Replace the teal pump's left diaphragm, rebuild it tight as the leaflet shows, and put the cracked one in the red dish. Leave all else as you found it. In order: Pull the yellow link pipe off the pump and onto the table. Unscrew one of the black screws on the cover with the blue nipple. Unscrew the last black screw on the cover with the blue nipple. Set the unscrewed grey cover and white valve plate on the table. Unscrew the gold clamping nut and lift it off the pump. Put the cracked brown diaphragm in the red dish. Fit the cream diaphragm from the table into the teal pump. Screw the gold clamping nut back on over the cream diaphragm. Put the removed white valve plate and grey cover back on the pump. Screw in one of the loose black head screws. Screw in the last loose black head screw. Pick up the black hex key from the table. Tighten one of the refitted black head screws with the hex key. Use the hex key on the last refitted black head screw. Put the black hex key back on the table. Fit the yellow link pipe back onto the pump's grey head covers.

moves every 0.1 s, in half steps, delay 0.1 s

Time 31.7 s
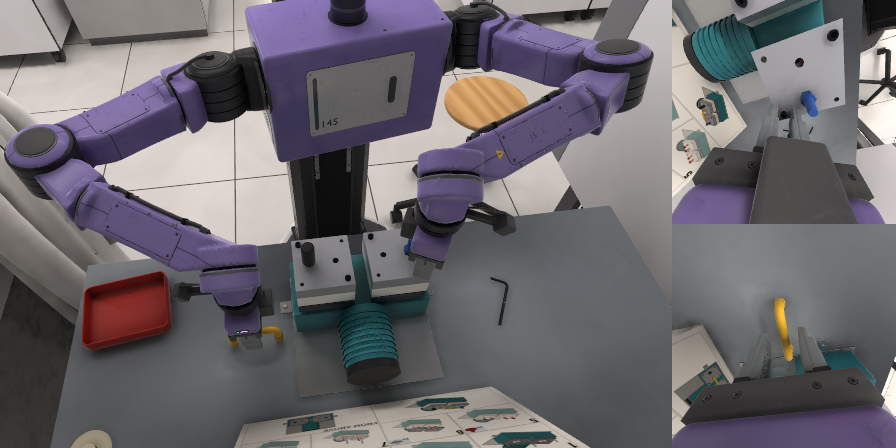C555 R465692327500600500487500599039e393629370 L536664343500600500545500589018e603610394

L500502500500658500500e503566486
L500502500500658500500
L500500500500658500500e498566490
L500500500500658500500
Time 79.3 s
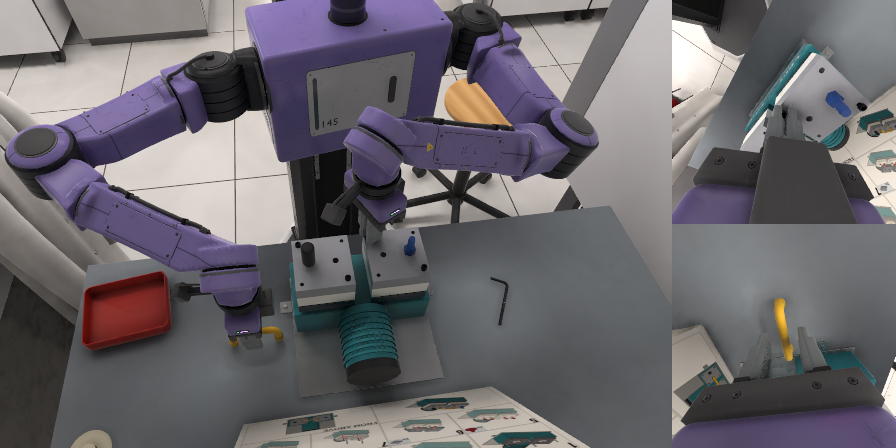C555 R465692327500600500487500599039e393630370 L515664359500600500556500417007e591636384

hold
hold
L500500500500450500500e508484502
L500500500500400500500
L500500500500360500500e515438506
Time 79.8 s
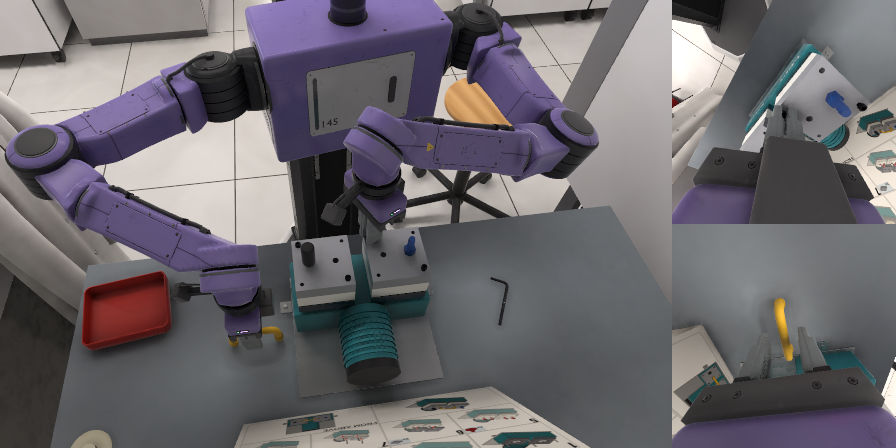C555 R465692327500600500487500599039e393630370 L515664359500600500560500420007e591635385

L502500501500346500500
L502500501500342500500e510426510
L502500501500340500500
L502500501501340498500e506428514
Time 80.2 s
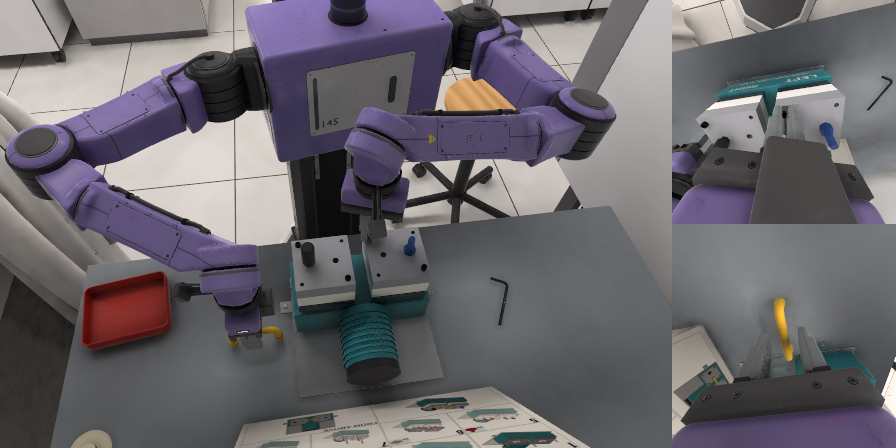C555 R465692327500600500487500599039e393630370 L515664359500600500599500489007e594625386

L500500500501340498500
L500500500501342498500e495426518
L500500500500342500500
L500500500500342500500e490430522
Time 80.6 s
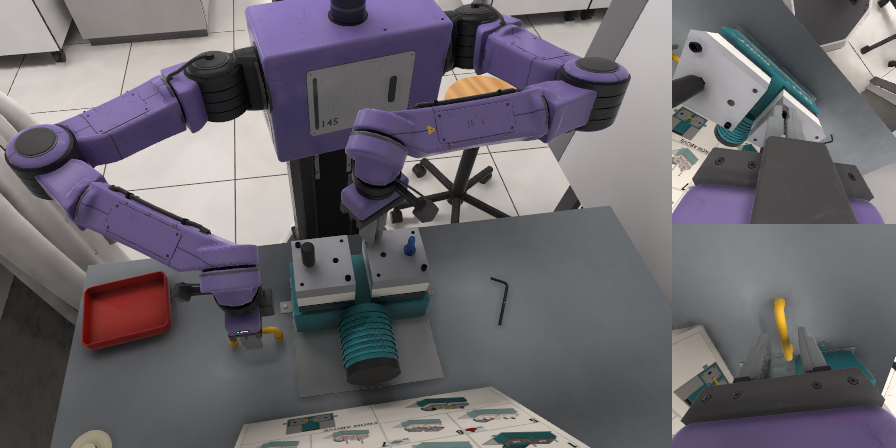C555 R465692327500600500487500599039e393630370 L515664359500600500571500571007e594612388

L500500500500340500500
L500500500500340500500e481430526
L500500500500340500500
L500500500500342500500e471428532
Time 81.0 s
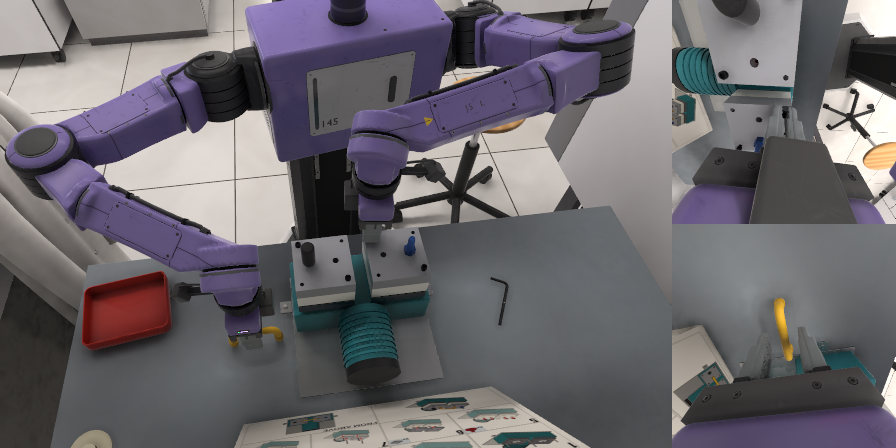C555 R465692327500600500487500599039e393630370 L515664359500600500489500599007e592600392

L500500500500342500500
L500500500500342500500e462432537
L500500500500342500500
L500500500500340500500e453438541
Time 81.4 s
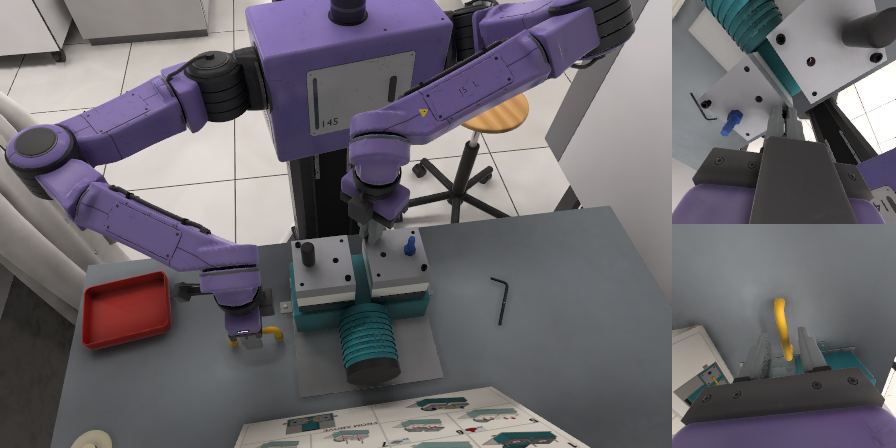C555 R465692327500600500487500599039e393630370 L515664359500600500415500553007e587588398

L500500500500340500500
L500500500500340500500e442444544
L500500500500342500500
L500500500500342500500e433452548
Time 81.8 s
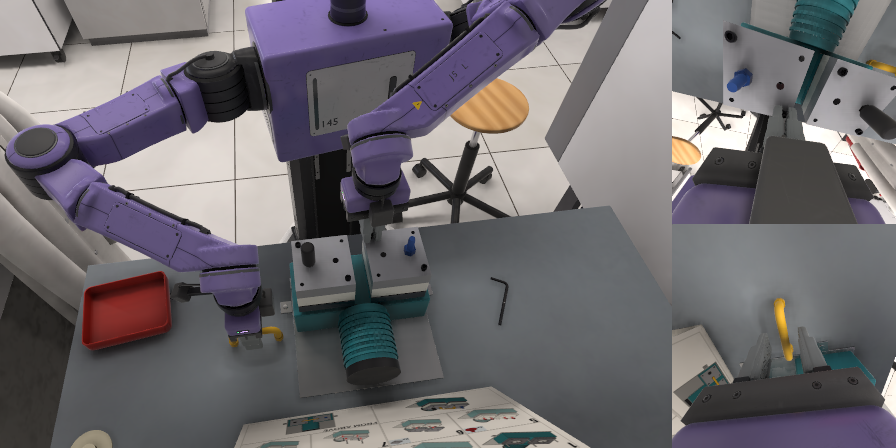C555 R465692327500600500487500599039e393630370 L515664359500600500406500467007e578578405

L500500500500350500500
L500500500498390499500
L502500501498438499511
hold
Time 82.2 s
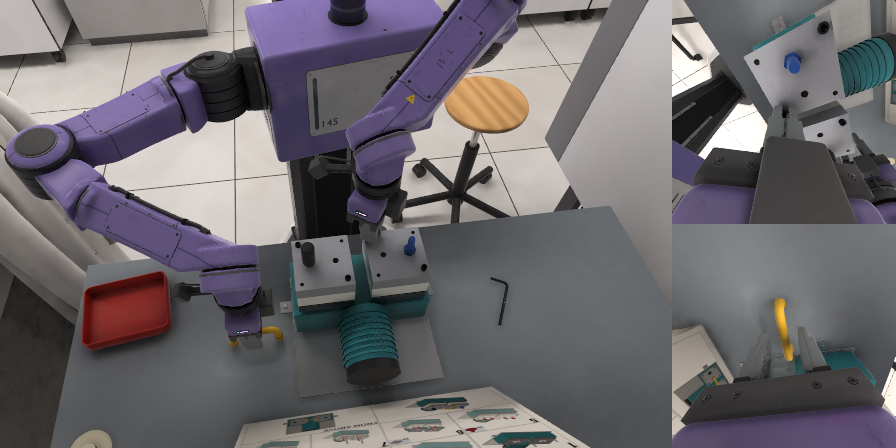C555 R465692327500600500487500599039e393630370 L515664359500600500461500408007e568571412

hold
L501500498500500500500
hold
hold
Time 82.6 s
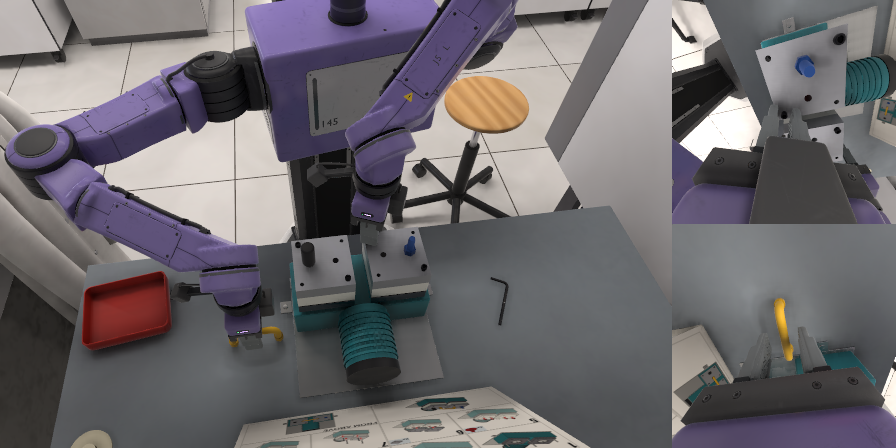C555 R465692327500600500487500599039e393630370 L515664359500600500471500404018e566570414

hold
L500500500500550500500e529514479
L500500500500600500500
L500500500500640500500e568540453
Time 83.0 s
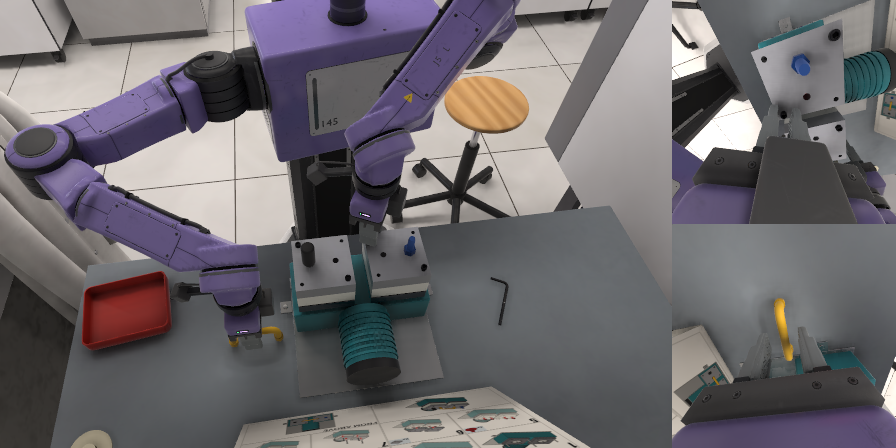C555 R465692327500600500487500599039e393630370 L515664359500600500459500409018e567570413

L503500499500654500500
L500500500500658500500e568556450
L500500500500658500500
L500500500500658500500e557564453
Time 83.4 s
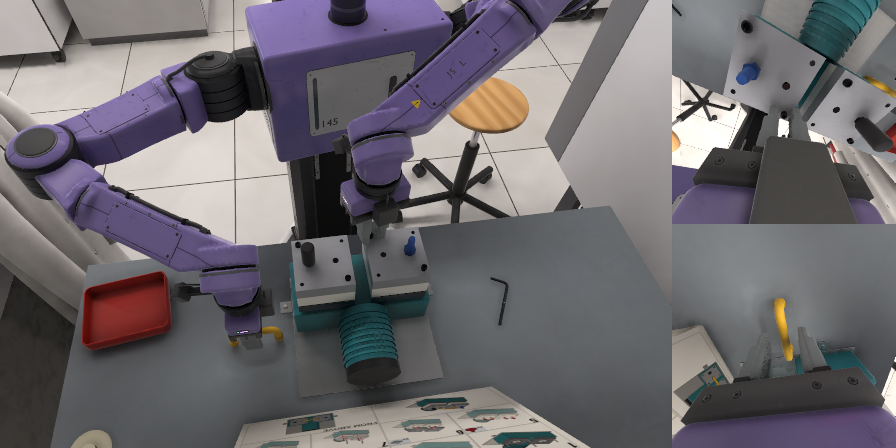C555 R465692327500600500487500599039e393630370 L515664359500600500404500472018e578577406

L500500500500658500500
L500500500500658500500e545570458
L500500500500658500500
L500500500500658500500e536574463
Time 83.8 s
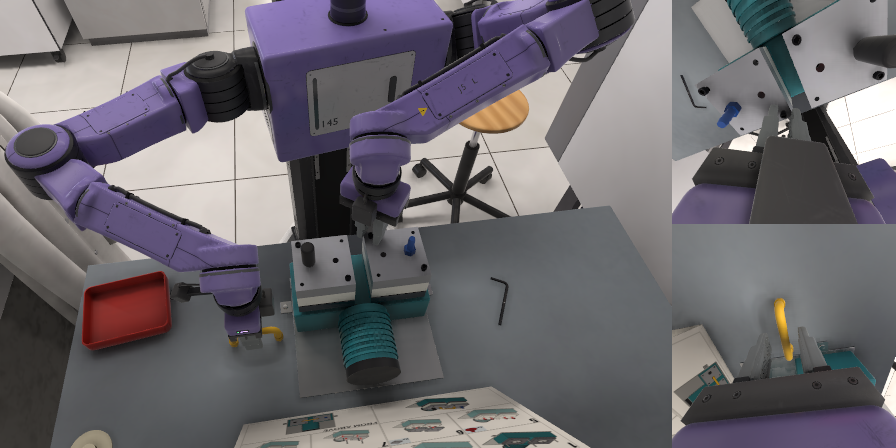C555 R465692327500600500487500599039e393630370 L515664359500600500418500557018e587588398

L500500500500658500500
L500500500500658500500e526576469
L501500498500658500500
L500500500500658500500e517578473
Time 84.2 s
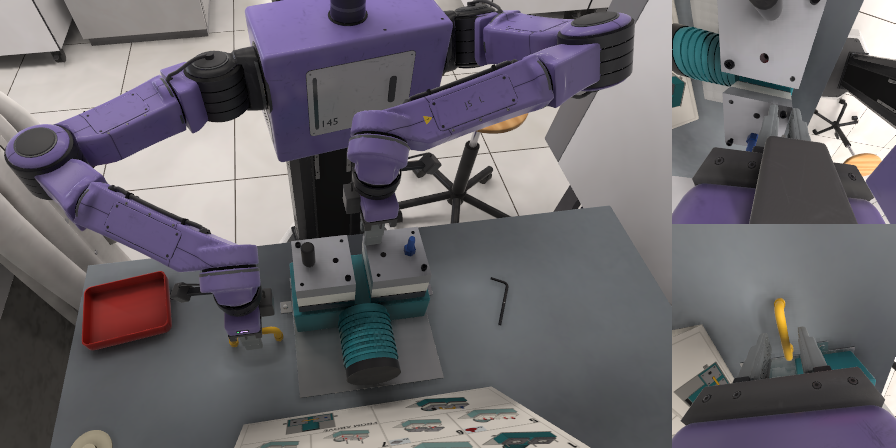C555 R465692327500600500487500599039e393629370 L515664359500600501493499600018e592599393

L500500500498660499500
L500502500499660502500e510578478
L500502500500658500500e506580480
L502502501500658500500
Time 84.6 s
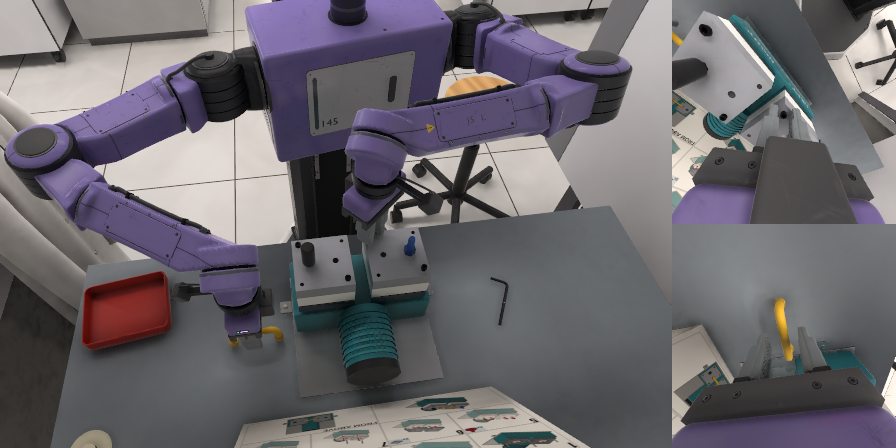C555 R465692327500600500487500599039e393629370 L515664359500600500574500567018e594611389

L500500500500658500500e497578485
L500500500500660500500
L500500500500660500500e486576488
L500500500500658500500
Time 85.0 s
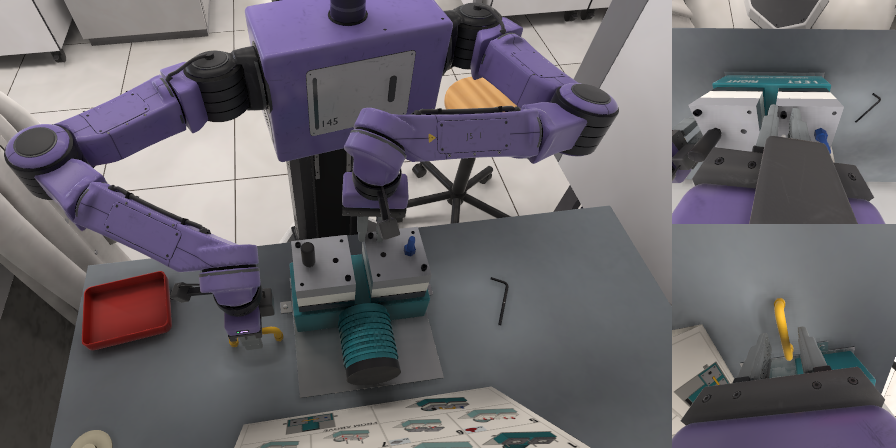C555 R465692327500600500487500599039e393629370 L515664359500600500599500485018e594624386

L500500500499650502500
L500500500499608502500e484552496
L500502500500562500481
hold
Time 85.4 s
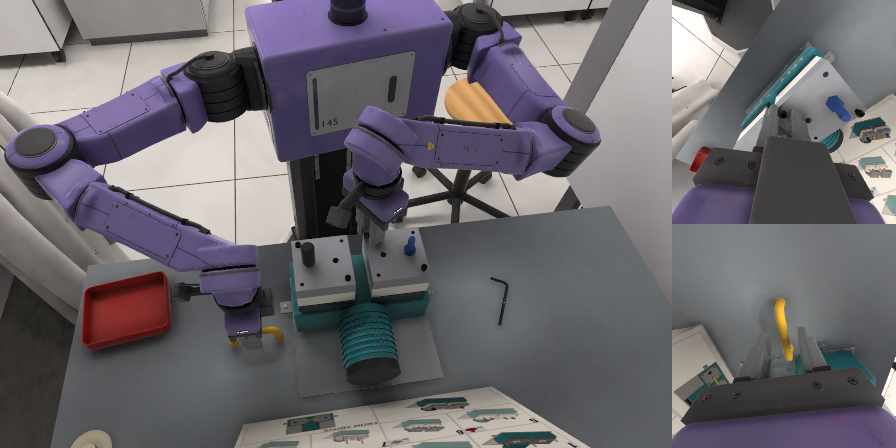C555 R465692327500600500487500599039e393629370 L515664359500600500561500421018e591635385

hold
hold
hold
hold
L500500500500450500500
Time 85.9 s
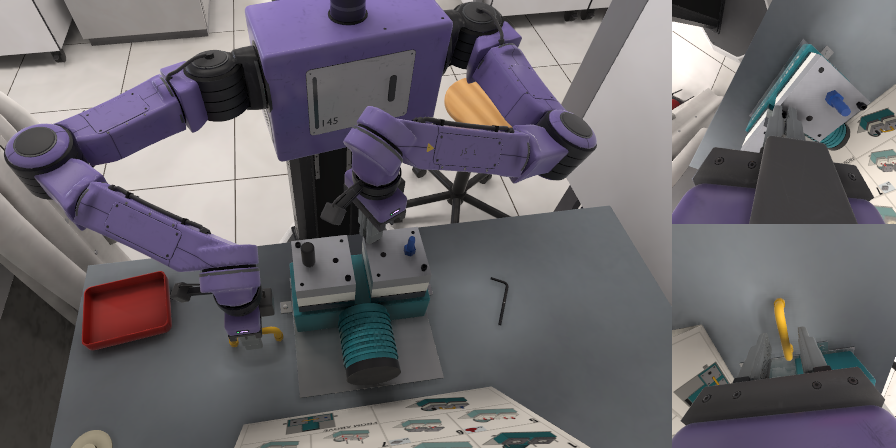C555 R465692327500600500487500599039e393629370 L515664359500600500556500417007e590636384

L500500500500400500500e515456501
L500500500500360500500
L500500500500346500500e518426509
L500500500500342500500e512422511
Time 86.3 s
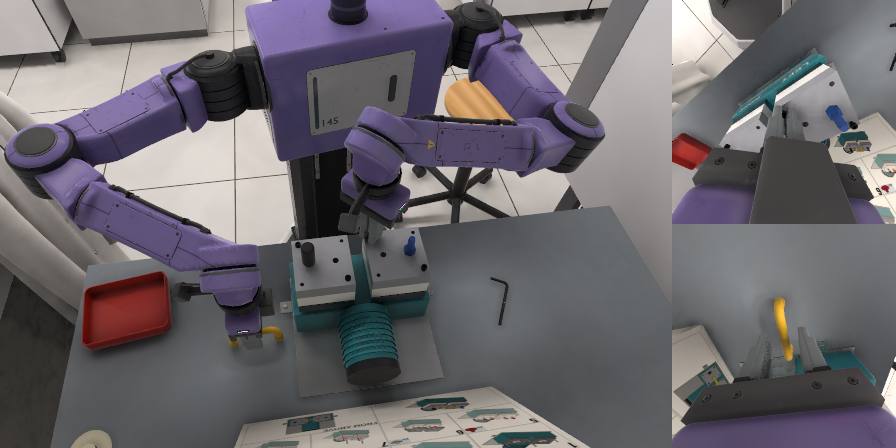C555 R465692327500600500487500599039e393629370 L515664359500600500585500447007e592631385

L500500500500340500500e507422513
L500500500501340498500e508426515
L500500500501340498500
L500500500501340498500e497424519
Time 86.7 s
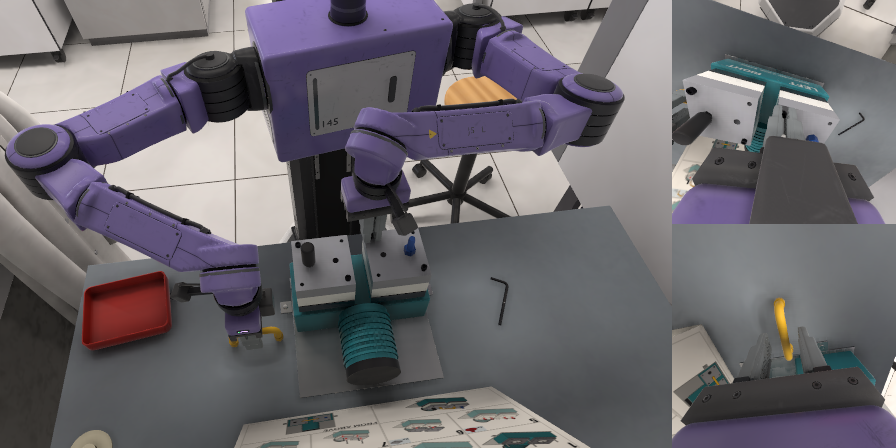C555 R465692327500600500487500599039e393630370 L515664359500600500594500533007e594619387

L500500500500342500500
L500500500500342500500e490426524
L500500500500342500500e486426526
L500500500500340500500e483430527
